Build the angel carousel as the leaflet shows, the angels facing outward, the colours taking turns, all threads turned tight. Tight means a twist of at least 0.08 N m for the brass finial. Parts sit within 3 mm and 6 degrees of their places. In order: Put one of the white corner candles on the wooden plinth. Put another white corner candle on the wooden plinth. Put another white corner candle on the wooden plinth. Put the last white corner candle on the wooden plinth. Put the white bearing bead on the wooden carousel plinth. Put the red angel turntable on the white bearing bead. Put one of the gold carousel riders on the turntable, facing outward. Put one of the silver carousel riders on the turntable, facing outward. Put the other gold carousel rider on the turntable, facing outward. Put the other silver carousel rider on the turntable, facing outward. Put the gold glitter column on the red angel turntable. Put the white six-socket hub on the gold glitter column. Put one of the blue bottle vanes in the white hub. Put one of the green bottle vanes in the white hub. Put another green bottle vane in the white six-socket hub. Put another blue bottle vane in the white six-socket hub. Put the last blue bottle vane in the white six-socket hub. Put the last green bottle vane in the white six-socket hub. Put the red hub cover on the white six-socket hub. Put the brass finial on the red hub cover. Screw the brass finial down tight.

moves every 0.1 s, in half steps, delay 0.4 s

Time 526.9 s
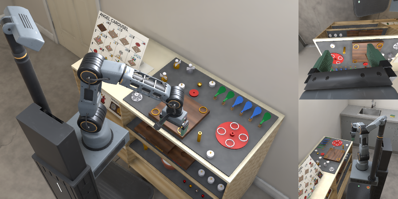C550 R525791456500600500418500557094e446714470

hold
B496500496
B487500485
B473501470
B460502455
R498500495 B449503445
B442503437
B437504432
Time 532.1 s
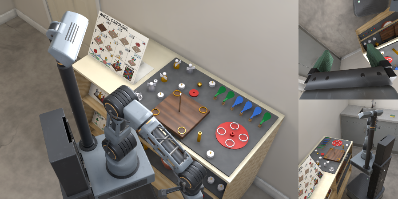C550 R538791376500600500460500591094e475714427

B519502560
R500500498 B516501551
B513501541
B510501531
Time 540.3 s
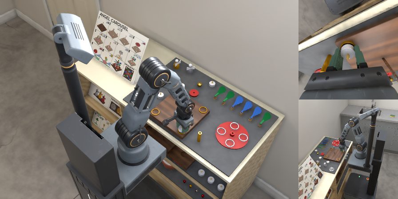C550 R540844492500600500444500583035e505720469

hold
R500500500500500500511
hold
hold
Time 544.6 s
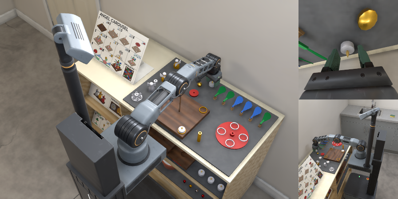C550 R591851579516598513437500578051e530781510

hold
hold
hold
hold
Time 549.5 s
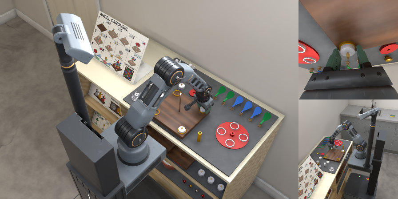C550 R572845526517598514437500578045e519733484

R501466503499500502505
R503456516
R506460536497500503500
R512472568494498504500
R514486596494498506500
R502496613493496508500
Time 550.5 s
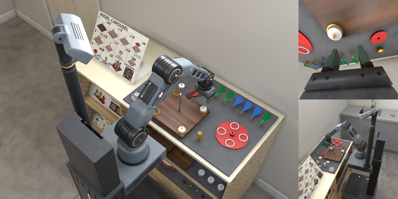C550 R574836539513599511437500577050e518735488

R401522564493496508500
R401526545495498509500
R413526530495498507500
R443528516496498505500
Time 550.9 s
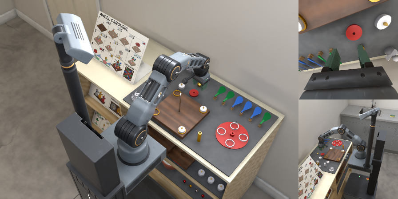C550 R566836562507600506435500576050e517745501

R472528507
R493518502
R500506500
hold
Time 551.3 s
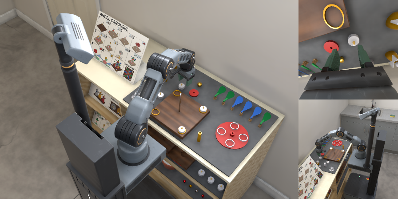C550 R546841573501600501434500575050e510748508

hold
hold
R507516505
R514532509
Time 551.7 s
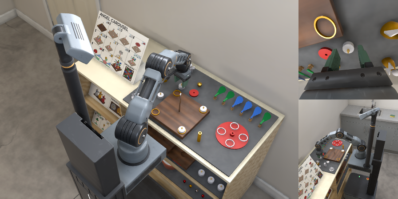C550 R543844574500600500433500574050e509749510

R512542508
R507536505
R502522501500500500500
hold
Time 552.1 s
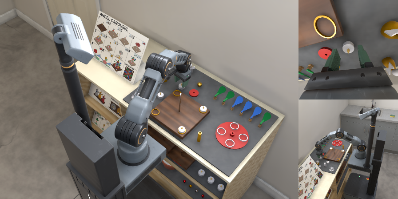C550 R543845574500600500433500574050e510750510

hold
R500498500500500500481
R500500500
hold
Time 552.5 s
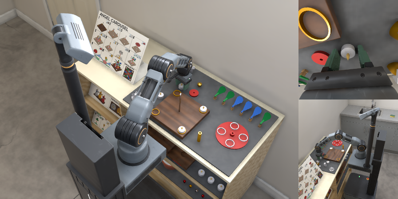C550 R545853575500600500433500575050e512756513

hold
hold
hold
hold
hold
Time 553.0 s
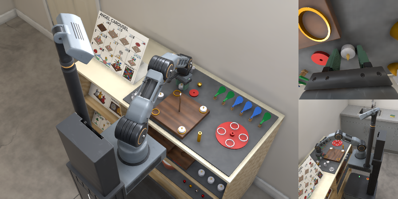C550 R545853575500600500433500575042e512756513

R500500500500500500496
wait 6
R501482498
R498464495
R492448480
R483446460
R470454430
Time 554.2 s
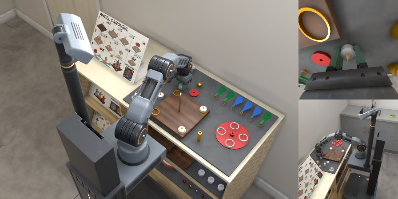C550 R545853575500600500433500574035e512756513

R463470414
R470490430
R483506460
R493510485
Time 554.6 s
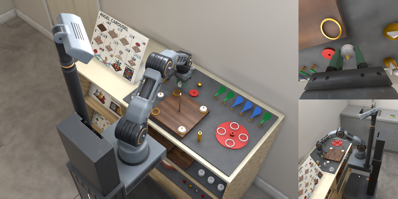C550 R542842569500600500433500574035e510747508

R498506495
hold
hold
hold
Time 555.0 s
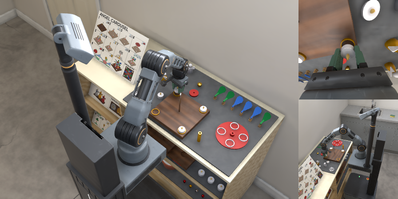C550 R537841557500600500433500575035e506737500

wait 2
R499506502
R499514502497500501500
R499516502
R502512501
R500512500
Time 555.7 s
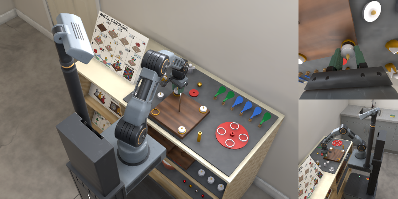C550 R537841557500600500433500575035e506737500

R500514500
R500512500
hold
hold
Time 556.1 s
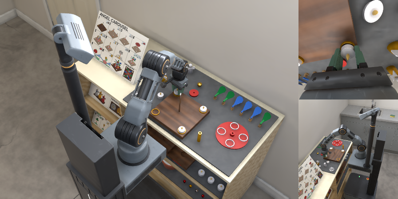C550 R537844557500600499433501575035e507738502

hold
R500498500500500500511
hold
R500500500
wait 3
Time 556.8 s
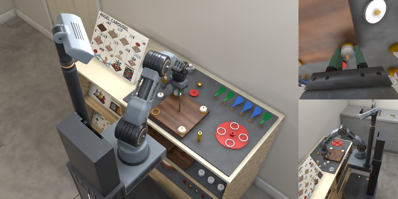C550 R537846557500600499433501575035e507739503

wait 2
R500482500
R498462499500498500505
R492448499500486500500
R484450498500470500500
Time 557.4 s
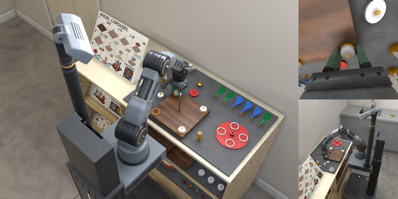C550 R537846557500600499433501575046e507739503

R461468497500444500500
R438488495500420500500
R427504495500406500500
R428512493502404501500
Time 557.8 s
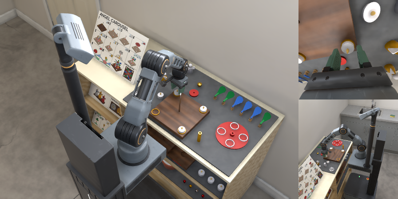C550 R536840557500600499431501572046e505736500

R436524494501408503500
R446534496499416502500
R465538496499438502500
R484534498500460500500
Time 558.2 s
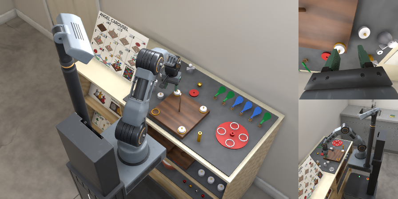C550 R525836556501600499404501528051e499731497

R496520499500482500500
R500508500500494500500
R500500500
hold
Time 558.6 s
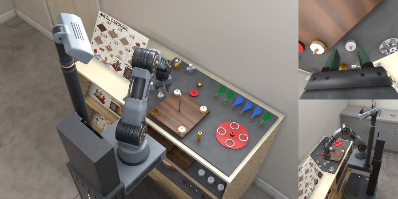C550 R514842555500600500404500470051e495732499

hold
R494514511
R491528518501502503500
R492538516
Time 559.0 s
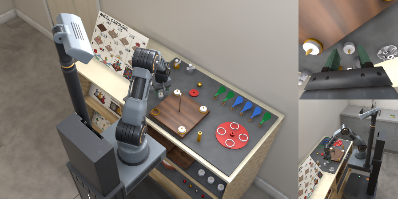C550 R514845555500600500407500462051e495733501

R498536506
R500524500
hold
R500500500
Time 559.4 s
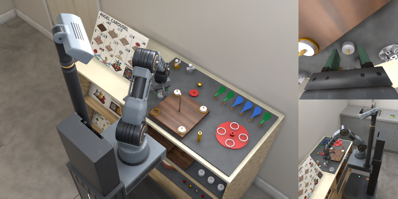C550 R512849557499600500407500463051e495735503

R500498500500500500480
R500500500
hold
hold
hold
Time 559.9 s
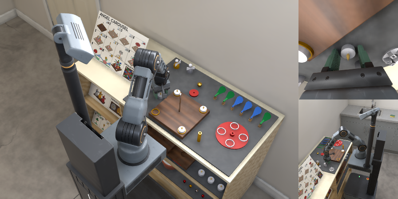C550 R512853558499600500407499463051e496738506

hold
hold
hold
hold
hold
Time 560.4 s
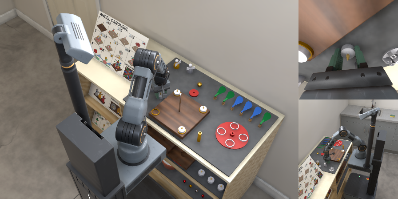C550 R512853558499600500407499463035e496738506

R501482498
R498464493
R494454475
R488454449
R482460415
R476466389
R473478380
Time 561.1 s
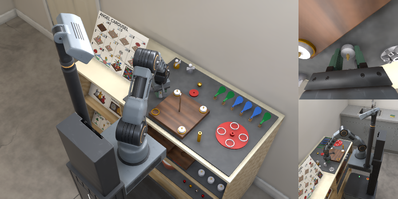C550 R512849557499600500407499463035e496736504

R476488388
R484502420
R490510456
R495510483
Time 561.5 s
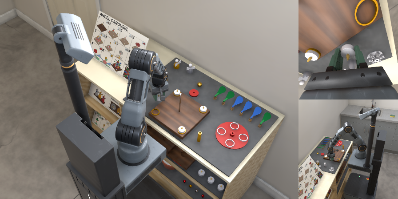C550 R509841541499600501407500463035e492725490

R499504496
hold
hold
R500500500
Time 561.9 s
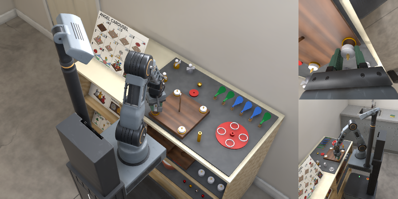C550 R505840524499600500407500463035e489720480

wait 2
R498510499
R497518501500498500500
R497518501
R500512500
R501512498
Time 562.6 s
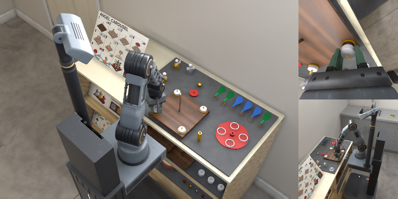C550 R505841523499600500407499463035e489720480

R500514500
R500510500
R500504500
hold
